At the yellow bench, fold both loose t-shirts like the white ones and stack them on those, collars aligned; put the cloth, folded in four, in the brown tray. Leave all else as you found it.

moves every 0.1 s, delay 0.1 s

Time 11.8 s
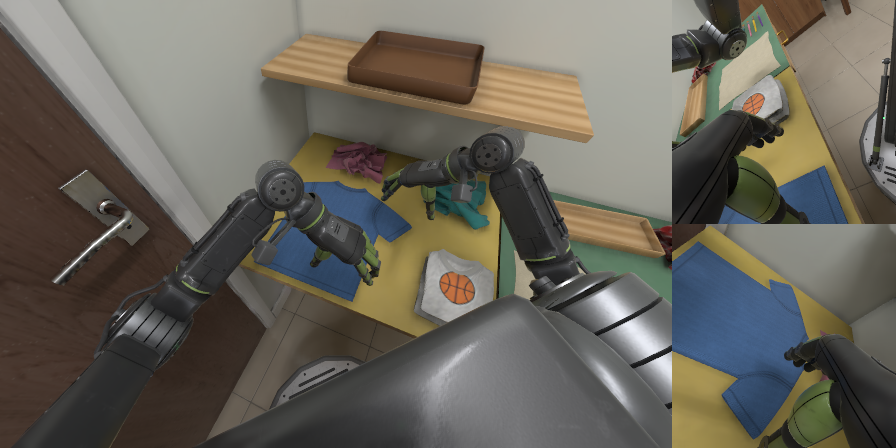C555 R543618345500600500416500554096t515488623i521606624m504606625r487607622l472604602e598608280 L503618303500600500405500530096t515512623i521394624m504394625r487393622l472396602e430603271 E477554

hold
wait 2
R499504500t500511501i500489501m500488500r500488500l500491504 L501505499500501500500t500489501i500511501m500512500r500512500l500509504
R498510501 L503510499500502500500e498499501
R498512501t500513501i500487501m500488500r500489500l500493504 L504512498500503500500t500487501i500513501m500512500r500512500l500507504e497497502
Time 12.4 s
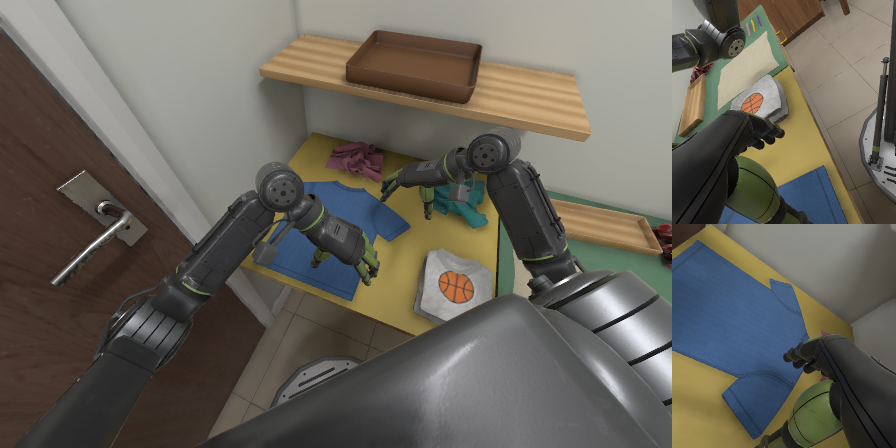C555 R543620346500600500415500553091t515494624i521599626m504600625r488600622l472600605e598608280 L503620303500600499405500531091t515506624i521401626m504400625r488400622l472400605e430603270 E477554

R498512501t500512500i500489500m500488500r500489500l501493503 L503512498501503500500t500488500i500511500m500512500r500512500l501507503e498498501
R498512501t500512500i500489500m500488500r500488500l501482503 L504513499501502500500t500488500i500511500m500512500r500512500l501518503e501500499
R498512501t500512500i500490500m500488500r500489500l501482502 L504513499500502500500t500488500i500510500m500512500r500512500l501518502e503502499
R498512501t500511500i500489500m500488500r500488500 L504512498500503500500t500489500i500511500m500512500r500512500l500514500e502501500
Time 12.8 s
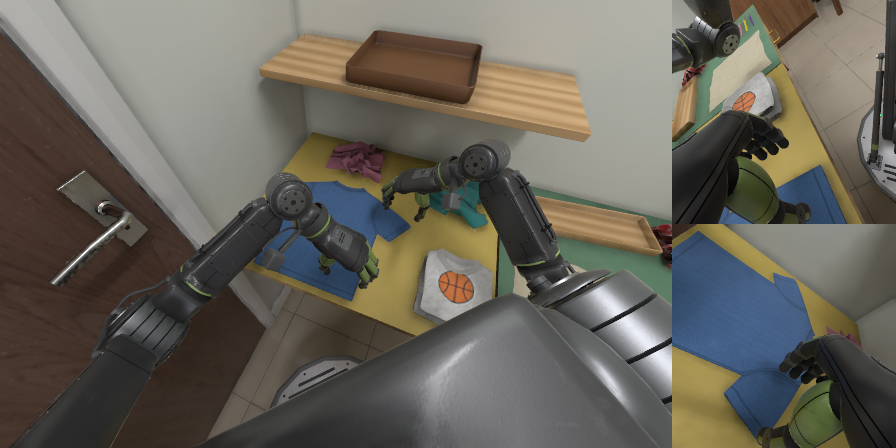C555 R542626346500600500415500553061t515509624i521585626m504585625r488586622l473584609e597610278 L505626303500600500406500534061t515491624i521415626m504415625r488415622l473416609e429602270 E477554

R498512501t500502500i500499500m500499500r500494500l499500500 L504512498t500490500i500512500m500512500r500512500l500504500e500499501
R498511501501501500500t501512498i500494499m500497499r500494500l499500500 L504511499501502500500t500491500i500505500m500505500r500505500l500503500e500498501
R498511501t500503500i500496500m500497500l500499500 L503512499500502500500t500498500i500505500m500504500r500504500e500499501
R498511500t500503500i500495500 L501512498500502500500t500497500e500501500
